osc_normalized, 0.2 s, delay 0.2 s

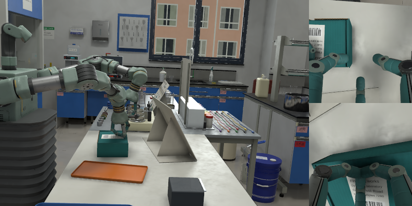R 533 165 925, 12 25 -96, -60 -75 -27, 0, tips 0 -7 132, 6 3 132, -6 3 133. L 523 312 1011, -37 -4 -93, -55 82 18, 52, tips 0 34 146, 29 -17 147, -30 -17 147. Base. Camera 638 -1428 1389, 3 98 -17, 100 -3 5

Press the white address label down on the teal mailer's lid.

[-0.109, -0.009, 0.000, 0.000, 0.000, 0.000, 1.00, 0.000, -0.008, -0.003, 0.000, 0.000, 0.000, 0.000, 0.000, 0.000, 0.000, 0.000, 0.000, 0.000, 0.000, 0.000, 0.26, 0.000, 0.000, 0.000, 0.000, 0.000, 0.000, 0.000, 0.000, 0.000, 0.000, 0.000, 0.000]
